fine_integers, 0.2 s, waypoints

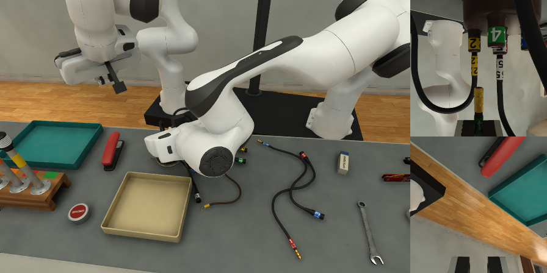R 476 -360 1121, -25 -34 -91, 81 -59 0, 15. L 479 -167 979, -67 -63 -38, 68 -73 0, 6. Camera 972 89 1440, -70 -23 -67, -29 96 -3
47607,-35967,112142,25744,13151,-5695,1534,47923,-16681,97877,21538,8484,-14418,635

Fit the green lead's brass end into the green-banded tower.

47583,-35997,112076,25762,13097,-5708,1534,48464,-17729,95877,20606,9097,-14424,0
